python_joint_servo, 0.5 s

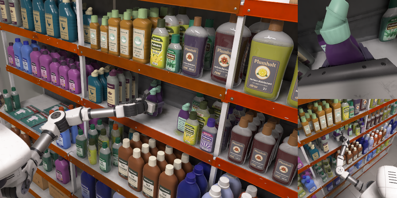R joints -27 106 81 81 149 60 -71, 1004 -149 1147, 99 1 -15, 0 -100 -2, 66. Torso joints 514. Base. Camera -140 -950 1829, 72 54 -43, 62 -79 4
arm.servo_j([-0.472, 1.853, 1.410, 1.415, 2.592, 1.049, -1.236])
arm.gripper.move(0.066)
torso.move(0.514)
base.move(0.000, 0.000, 0.000)

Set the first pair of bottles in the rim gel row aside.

arm.servo_j([-0.447, 1.830, 1.428, 1.436, 2.635, 1.078, -1.274])
arm.gripper.move(0.085)
